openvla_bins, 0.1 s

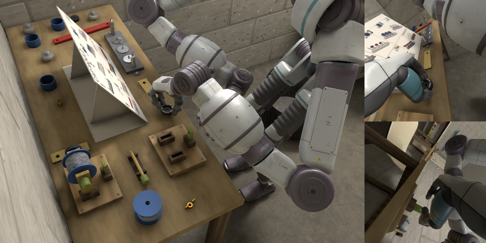R 68 24 1115, -88 32 -36, 48 67 -57, 15, tips 24 33 134, 26 83 135, 9 54 93. L -52 -53 1213, -3 65 76, 76 51 -40, 41, tips 22 -25 153, 29 -87 154, 7 -86 154. Base. Camera 933, 3 -64 -76

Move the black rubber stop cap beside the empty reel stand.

128 128 128 128 128 128 32 128 128 128 128 128 128 128 128 128 128 130 131 128 128 128 57 128 128 128 128 128 128 128 128 128 128 128 128
